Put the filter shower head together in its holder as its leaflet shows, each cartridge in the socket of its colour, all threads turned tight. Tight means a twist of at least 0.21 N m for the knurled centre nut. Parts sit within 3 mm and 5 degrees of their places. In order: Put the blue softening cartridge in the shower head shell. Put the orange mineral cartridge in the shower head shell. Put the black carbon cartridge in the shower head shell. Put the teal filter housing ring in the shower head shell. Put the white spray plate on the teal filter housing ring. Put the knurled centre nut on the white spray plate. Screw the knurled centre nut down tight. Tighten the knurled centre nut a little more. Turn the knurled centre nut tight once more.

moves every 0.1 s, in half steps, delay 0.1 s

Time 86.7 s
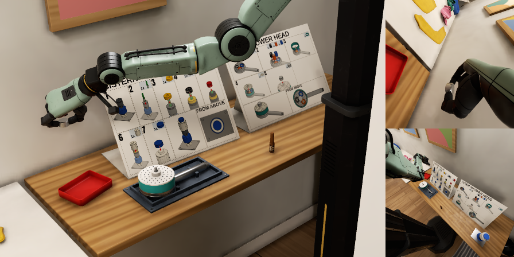C528 R403683613472579555409496458011t523535629i523576631m508554576r487552568e532627611

R592518459502488500500
R593518463502488500500
R593518463500486500500
R595518465500486498500
R595516465500486498500
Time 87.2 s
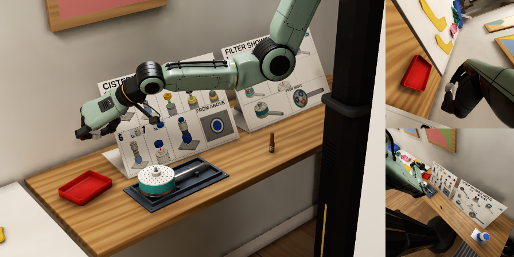C528 R428687602465579551415496447011t523535629i523576631m508554576r487552568e558639612

R596516467500486500500
R594518469502484500500
R590520470502484498500
R583522473500486498500
R571526477500488498500
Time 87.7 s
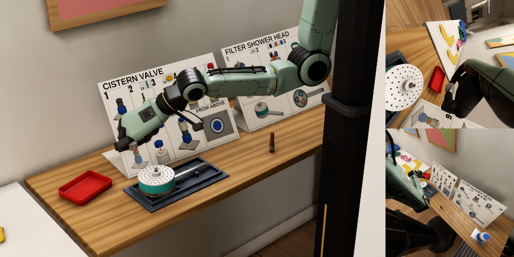C528 R453692593458578545424497435011t523535629i523576631m508554576r487552568e582644617

R556530482500490498500
R540532487500492500500
R519532495
R506528499
R498516500
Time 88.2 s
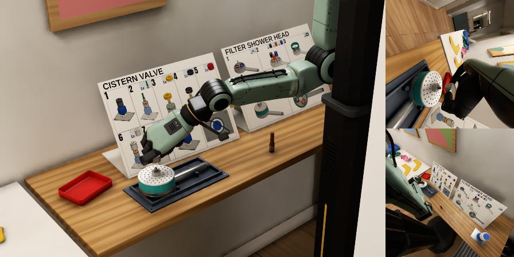C528 R465701589455578543429497430011t523535629i523576631m508554576r487552568e589644620

hold
hold
hold
hold
R500502498
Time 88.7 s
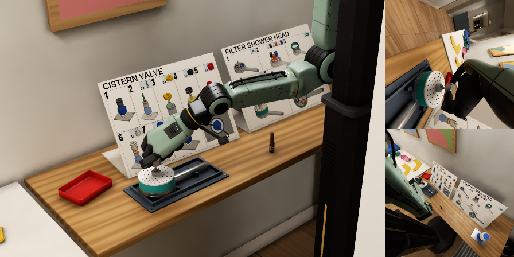C528 R464701589455578542429497430011t523535629i523576631m508554576r487552568e589644620

R498506498
R496508499
R498510498
R500508500
R500506500
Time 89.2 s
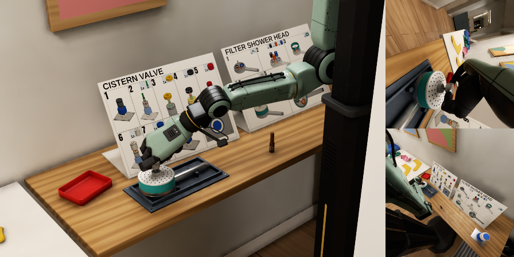C528 R464704589455578543429497430011t523535629i523576631m508554576r487552568e588644619

R500506500
R502508500
R502510500
R500500500
hold
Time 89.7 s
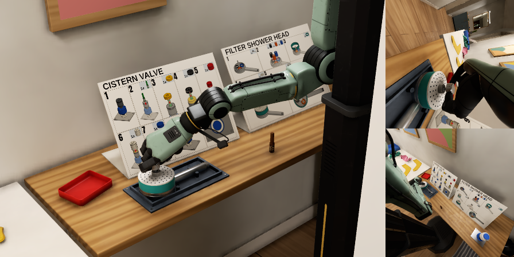C528 R464704588455579542429497430011t522535629i523576631m508554576r487552568e588644619

hold
hold
hold
hold
hold
R500502502
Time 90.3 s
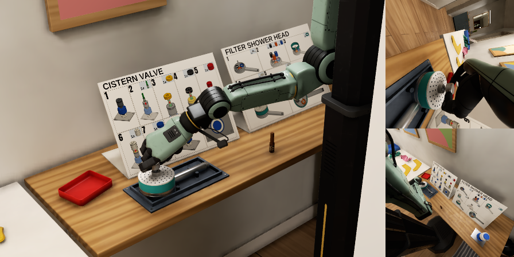C528 R464704589455579542429497430011t522535629i523576631m508554576r487552568e588644619

R500504502
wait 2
R500504500
hold
R500500502
R498502502
R498500502t501505498i501492497
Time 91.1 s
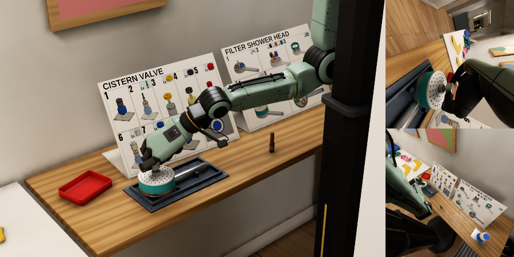C528 R464704589455579542429497430011t522535628i524576630m508554576r487552568e588644619

R502498502t501506498
R502500500t501506497i502491496
R501498496
hold
R500500498
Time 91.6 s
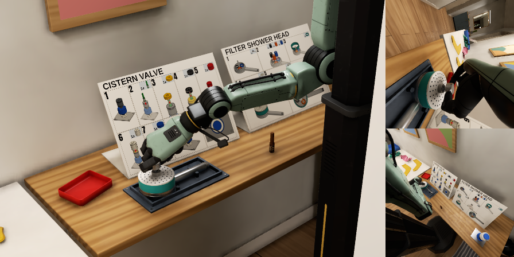C528 R464704588455579542429497430011t523535629i524576630m508554576r487552568e588644619

R500504500
R500506500
R500506500
R500506502
R498504502
R496502501
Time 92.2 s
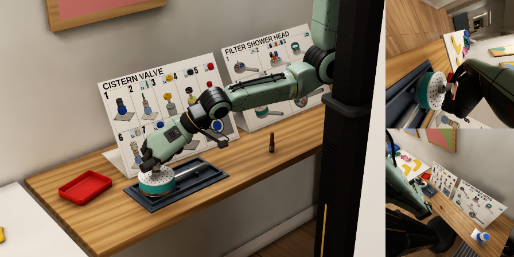C528 R464704588455578542429497430011t523535628i524576630m508554576r487552568e588644619

R498502500
R498500500
R496500503
Ri501492497
R498498502t500502499i500495499r500500499
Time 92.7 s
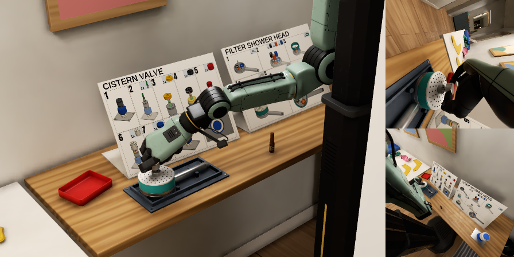C528 R463704588455579542429497430011t523535628i524576630m508554576r487552568e587644619

hold
R500500502i501494498
R500504502
R500506500
R502506500t500503498i501493497
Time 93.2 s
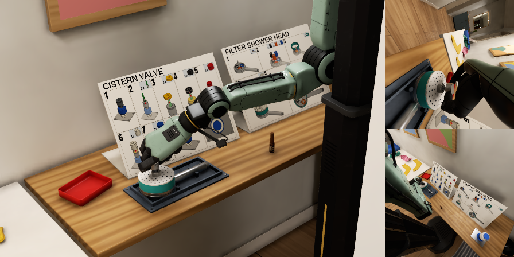C528 R463704589455578542429497430012t523535629i524576631m508554576r487552567e587644619

R502506500t500504498i501492496
R502504500t501505498
R502502502t501506498i501491496
hold
R502504502
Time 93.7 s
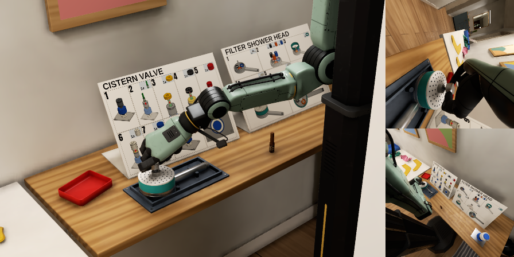C528 R463704589455579542429497430011t522535629i523576630m508554576r487552567e587644619

Rt501507497
R502506502
hold
R504504501
R505502503
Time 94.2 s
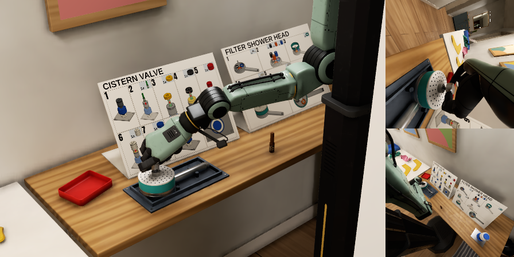C528 R464704589455578542429497430011t522535628i523576630m508554576r487552567e588644619

hold
R500506502
hold
R502506500
hold
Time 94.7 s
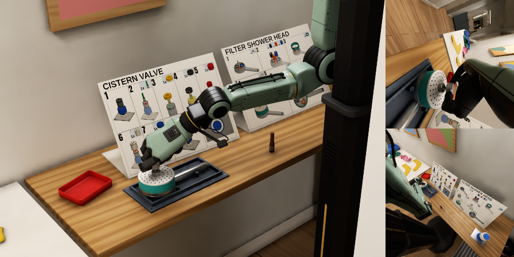C528 R464704589455578542429496430011t522535628i523576630m508554576r487552567e588644619

R504504501
R502502500
hold
R502506500
hold
R502508500
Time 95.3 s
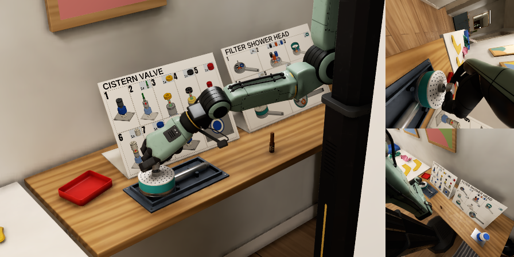C528 R464704589455578542429496430011t522535628i523576630m508554576r487552567e588644619

R502506500
R504504497
hold
R502504502
hold
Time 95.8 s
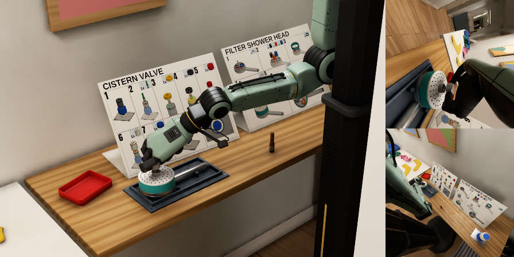C528 R464704589455579542429497430011t522535628i523576630m508554576r487552567e588644619

hold
R502506500
R504504499
R504502497
R500502498
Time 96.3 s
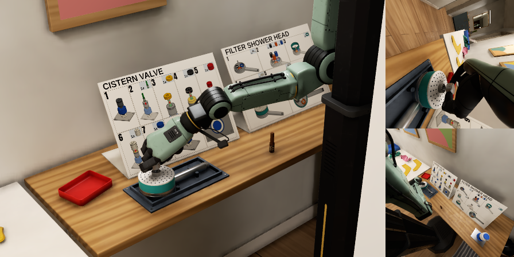C528 R465705589455579542429497430011t523535629i523576630m508554576r487552567e588644620

R498500500t501504498i501493497
R498502500t501503499i501494498
R498504500t501502499i501495498
R500506500r500500501
R500506500
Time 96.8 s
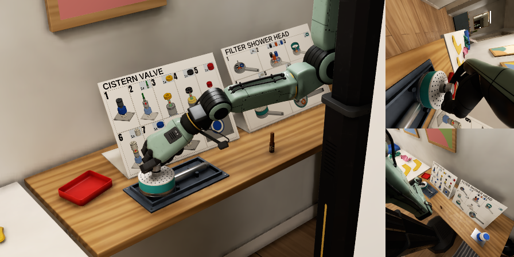C528 R464706589455579542429497430012t524534629i524576631m508554576r487552567e588644619

R500504500
R500506500t500503498i501494498
Rt500504498i501493498
R500506500t500505498i501492497
Rt500506498
R500506502500498498500t501507497i502491496
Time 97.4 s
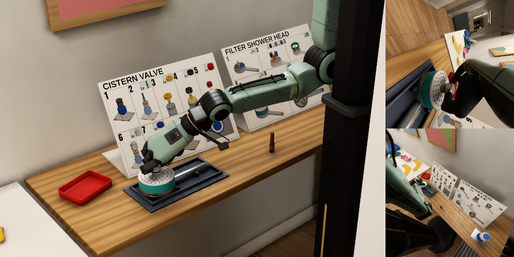C528 R464706589455578542429497430012t523534629i524576630m508554576r487552568e588644619

hold
R500506502498500500500
R500500500500500500500i501491497
hold
hold
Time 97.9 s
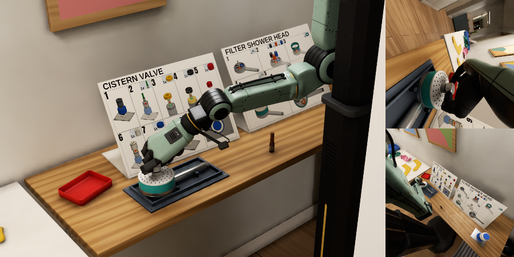C528 R464706589455579541429497429011t523535629i524576630m508554576r487552568e588644619

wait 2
Rt500504498i501494498
R500498500t500501500i500498500
Rt500499500i500501500
R498496500
R498490500t500499499
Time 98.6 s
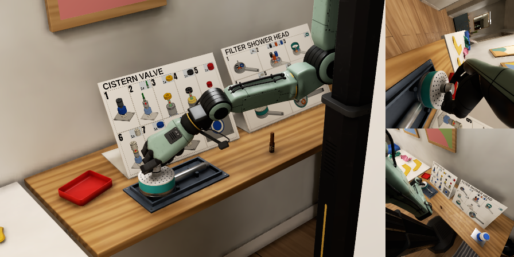C528 R464706589455579542429497429014t523533629i523578631m508554576r487552568e588644620

R498482500t500499499i500501499
R500472500t500496499i500503499
R500464500t499492499i499508499m500499505r500498504
R502464500t499490502i499511500m500500507r500497507
R500466500t499495500i499508500m500500507r500497508
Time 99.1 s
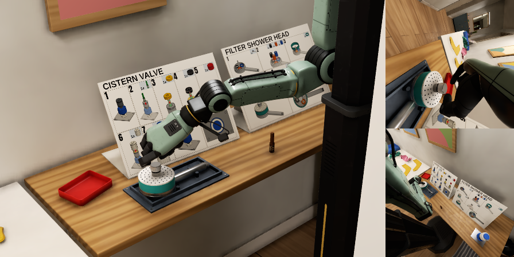C528 R464698589455579541429497429026t523525629i523586630m508553580r487549572e589644620

R498474500t499499500i499503500m500500507r500499507
R498484500m500499506
R500492500m500499505r500500503
hold
Rr500500501
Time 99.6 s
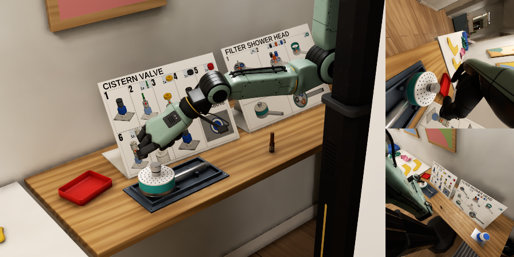C528 R464694589455579542429497429028t522524629i522589630m508552589r487548580e589644620

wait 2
Rt500498504i500504507m500500505
Rt500489515i501515517m499502524
Rt501476519i505528518m498526549
Rt500469514i505526511m499564552
Rt499476504i507517502m501561532
Rt497488499m502543509
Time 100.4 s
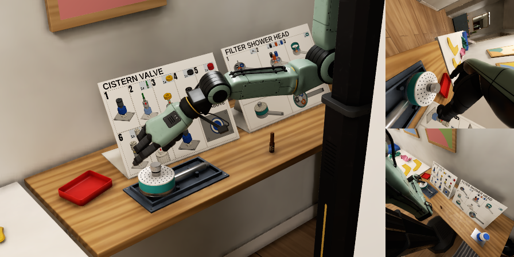C528 R464694589455579542429497429094t522495649i526621650m506595648r487548580e589644620

Rt498495499i503503499m502519500
hold
hold
hold
R500498498503496495500t500502501i501495501m500498500
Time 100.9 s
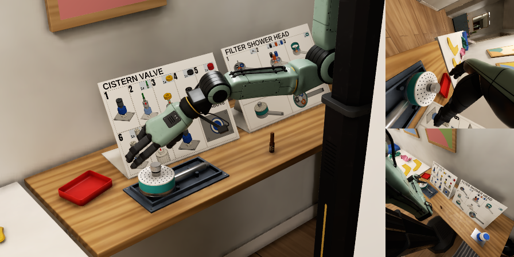C528 R464694589455579542429497429115t520487647i530625649m509625650r487548580e589644620

R497498496504490489500t500505501i501492501m500495500
R495496495505484485500t500508501i500490501m500492500
R497494494505478483500t500510501i500490500m500490500
R497492492505474481500t499510501i500490500m500489500
R499492494504472479500i500490500m500489500
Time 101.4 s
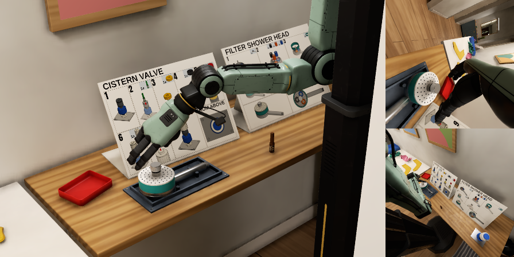C528 R464692587459583538443510418094t520498650i531610650m508613650r487548580e583644618

R497492496502470479500t500504499i500490500m500489500
R498494498502470479500t500503498i500489500m500490500
R498494498503470481500t500506499i500489500m500490500
R496494499501470482500t500509500i500489500m500489500
R498494500501470482500t500510500i500489500m500489500
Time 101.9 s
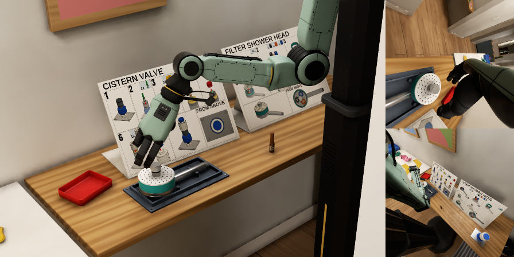C528 R464691586464588530469519407071t519506649i531594650m508598650r487548580e571642616

R498494502499470482500t500511500i500494500m500489500
R498496502499468482500t500510500i500495500m500495500
R498496502499468482500t500510500i500497500m500495500
R498494502499470482500t500511500
R498494502499470484500t500501500i500498500
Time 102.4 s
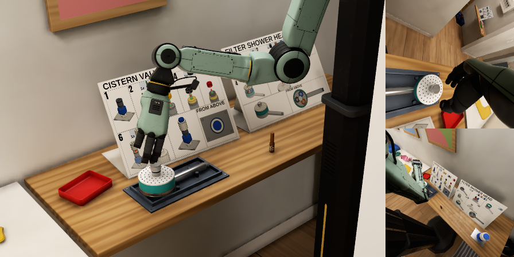C528 R463690586471594519503521402044t520522649i531584650m508585650r487548580e557639615

R500496502499468484500t500505499i500496499m500495499r500500498
R501498504497468482500t500502500i500500499m500499500r500501500
R501498504497470482500t500503500i500500499m500499500r500500501
R501500504497470484500t500507499i500498500m500498499r500500499
R501500504497468484500t500501500i500502501m500501500r500500501
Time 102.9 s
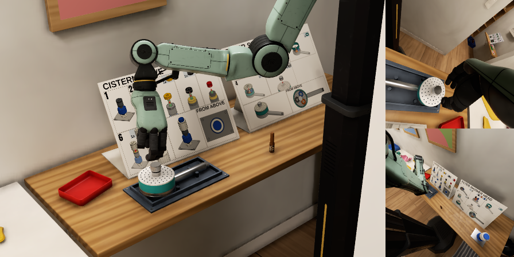C528 R464689586483598508539515409034t520529649i531582649m508581649r487548579e543633615

R501502504497468482500t500501500i500502501
R501506504495470483500r500500501
R503510504495470485500t500499500
R503516504498472486500
R502524502498476488500
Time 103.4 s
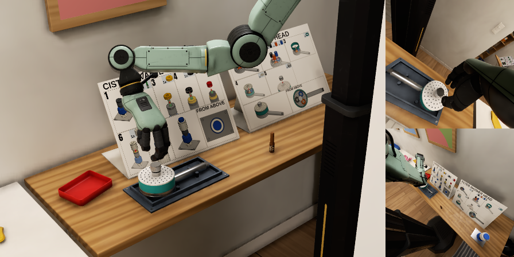C528 R465692587496600501565503424035t519529649i531583650m508583650r487549580e528625614

R502534502499484492500
R502542502499494496500
R500540500
R500530500
R500516500
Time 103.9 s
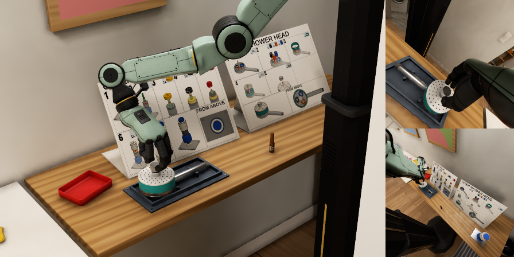C528 R466701587501600500571500429035t519529649i531583650m508583650r487549580e522619613

hold
hold
hold
R500500500500502500500t500502500i500498500m500499500
R500500500500504500500t500505500i500494500m500495500
R500498500500506502500
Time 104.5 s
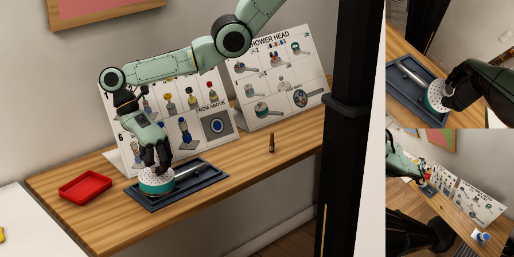C528 R466703587500600500570500429034t520530649i531582650m508582650r487549580e522619613

R500498500500508502500t500504500i500494500m500495500
R502500500500518500500t500504500i500499499m500495500
R500500502500532500500i500500499
R500500502498554500500t500501500i499497500m499500500
R502502502498574500500t501504499i499494499m500499499r500500498
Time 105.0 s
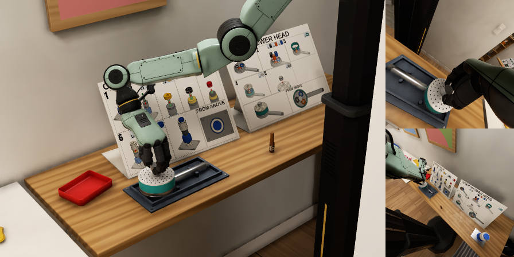C528 R465702587500600500547500412023t519535649i531578650m508575650r487549580e530626616

R502502502500584500500t501507498i499493499m500498499r500500496
R502500500500588500500t502511497i499493498m500496498
R502500500498586500500t502510497r500500496
R502500500498582502500t503511497i499493498m500496498r500500497
R502500498500578502500m500496499r500500497
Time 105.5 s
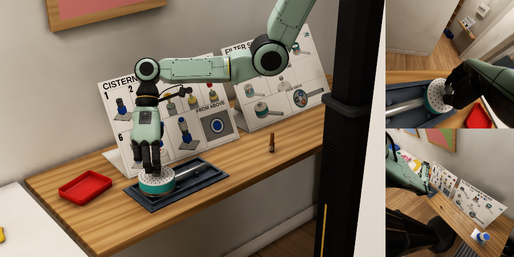C528 R466703587501600500468500405021t518535648i531576650m508574649r487549574e556639619

R502498498500570502500m500497499r500501497
R502498498500566502500
R500500498500562502500r500501497
R500500498500558502500
R500500498500556502500i499494499r500501497
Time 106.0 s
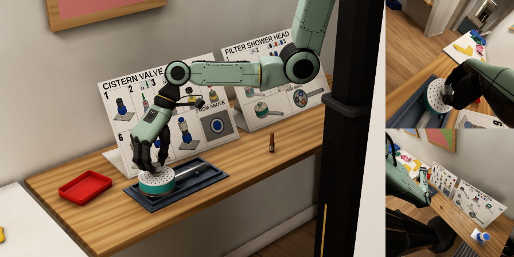C528 R466703588501600500418500442021t518535648i531575650m508574649r487550570e573643618

R499500496500554502500
R499500496500552502500
R499500496500550502500t504512497r500501499
R497500496500550500500
R497500496502550500500
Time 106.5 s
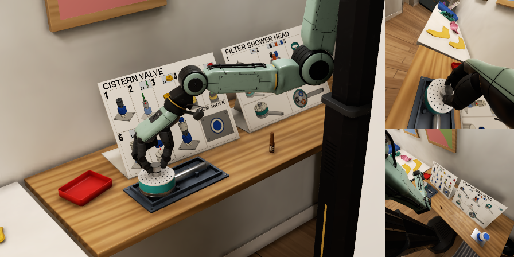C528 R466703588500600499401500484021t518535648i531575650m508573649r487551568e579643617

R497500494502550500500
R497500494500552502500
R497500496500554500500
R497500496502558500500
R495500495502560500500
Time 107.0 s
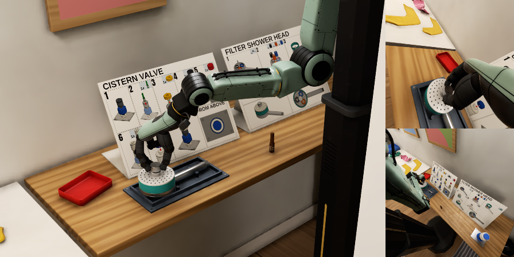C528 R466702588500600499408500540020t518535648i531575650m508573649r487552567e575643614

R495500495502564500500t505512497
R495500497502570498500
R495502497502574498500
R495502497502578500500
R495500497502582500500
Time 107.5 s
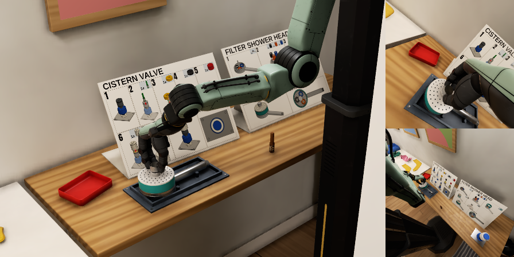C528 R467703587499600499448500585020t518535648i531575650m508574649r487552567e560639604

R493500497500576498500
R493500497500562498500
R494498499502538498500t506512498
R494498499502516498500
R496500499
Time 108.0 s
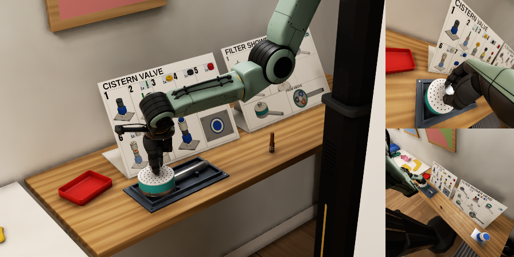C528 R466702587499600500500500600020t518535648i531576650m508574649r487552567e546632597

hold
R500500500500500500500
hold
hold
R496498499
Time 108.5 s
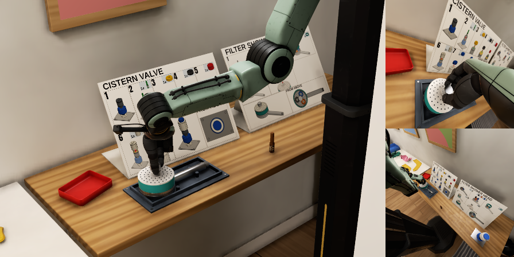C528 R467703587500600500501500600020t520536649i531577651m508574649r487552567e546632597

hold
R500500500
hold
hold
hold
R500500500
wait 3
R496500499500496500500t502507498i499494498m500498500
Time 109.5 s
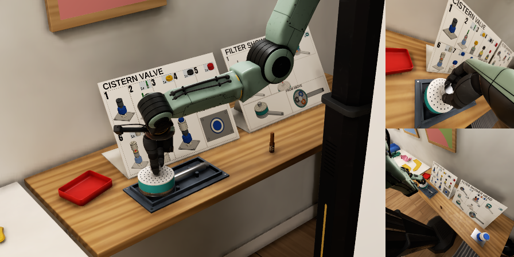C528 R467703587500600500501500600020t521536649i531577651m508574649r487552567e546632597

R491500497500488500500t500502500i500498500m500499500
R491498497500472500500t500499500i500501500m500501500
R494500499500456500500
R496502499498436500500t501499500i500501500
R500500498498420500500t501499500i500501500m500500499
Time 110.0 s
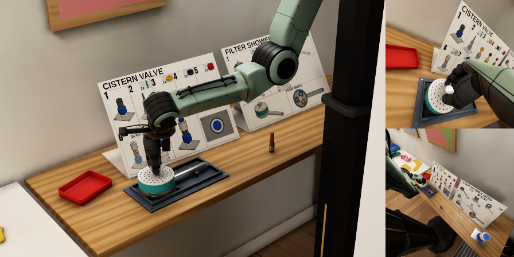C528 R466703587501600500467500594024t520534649i531578651m508577650r487552567e555637601

R502500500500418502500t501497500i500504500m500502499
R500500500500422502500t501496500m500503499
R500500498498426502500t500498500i500503500
R500502500498432502500r500500501
R502502502498438502500t499500500m500501501r500498505
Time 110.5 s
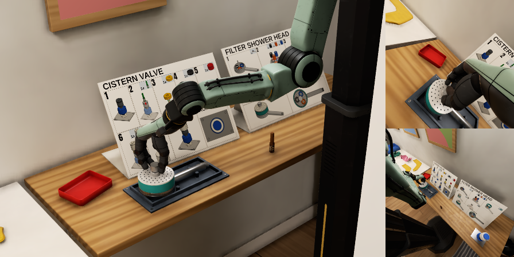C528 R466702587500600501412500547031t521531649i531582651m508580649r487552568e572642612

R502500502498444500500i500500499r500499506
R502500502498446500500t499500500i500499499r500499506
R500502502498448502500r500499506
R500502502500450500500r500499505
R500502502500450500500r500499504
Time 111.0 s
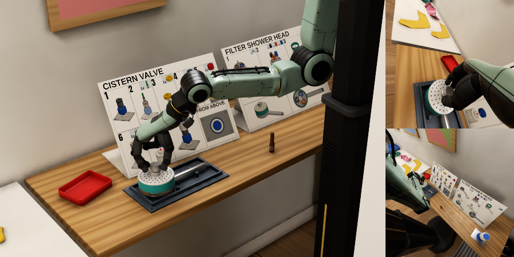C528 R466702587500600501400500496031t520531649i531581650m508581650r487549577e578643617

R500500502498450500500
R502502502498452500500
R500502500500450500500
R500500500500448498500
R500500500500448498500
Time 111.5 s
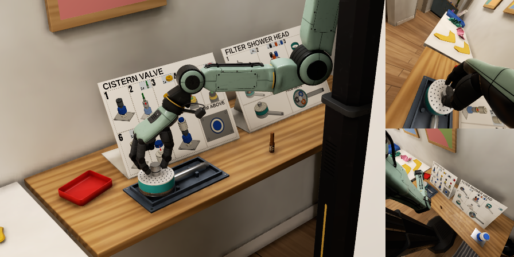C528 R466703587499600500412500453032t520531649i531581650m508581650r487549579e575643618

R500502502500444498500
R500500500500440498500
R500500500500438498500
R500500500500432498500
R500500500500426498500
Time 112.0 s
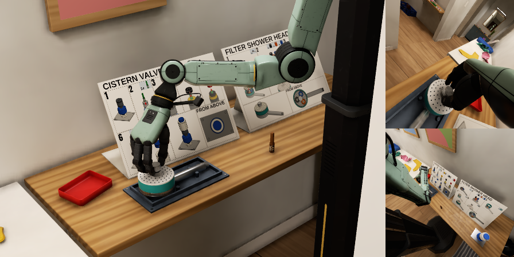C528 R466703587499600500451500413032t520530649i531581650m508581650r487549579e560640619

R500500500500420498500
R500500502500416498500t499501499
R500498502502418498500t499501500
R500498500502430498500
R502498500501448496500
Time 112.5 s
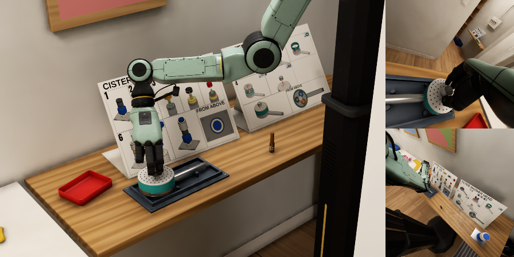C528 R465703587498600500525500403031t519531649i531581650m508581650r487549579e537630618

R504498499501474496500
R502498500500492498500
hold
hold
R500500500502502500500t500504500i500498500m500498500
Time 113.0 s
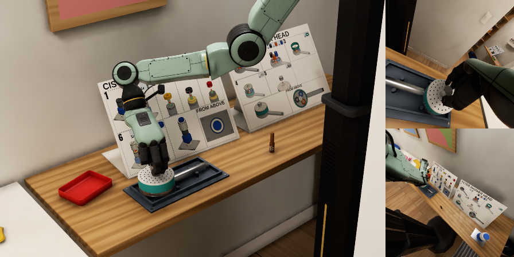C528 R466702587500600499542499409031t519531649i531581650m508581650r487549579e532627617

R500500500502504500500t500506500i500495500m500496500
R500500500500506500500t500506500m500495500
R500500500500508500500t500500499i500495500m500495500
R502500500500518500500t501505499i499500500m500500499
R502500500500534500500t501509498i499499499m500500499r500500498
